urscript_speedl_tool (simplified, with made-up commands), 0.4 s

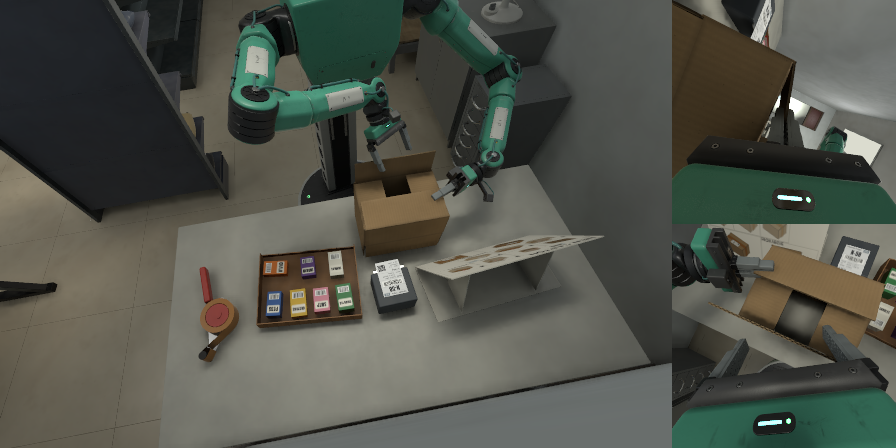R 127 786 704, 37 84 -40, -74 1 -68, 110. L 248 856 595, -86 10 -51, 4 -97 -26, 3. Base. Camera 1066, -6 86 51, 100 7 0

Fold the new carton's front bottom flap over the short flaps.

right: speedl(in_tool([0.029, 0.026, 0.048, 0.00, 0.00, 0.00]), a=5)
right: rq_move(0)
left: speedl(in_tool([0.000, 0.000, 0.000, 0.00, 0.00, 0.00]), a=5)
left: rq_move(255)
set_base([0.000, 0.000, 0.000])
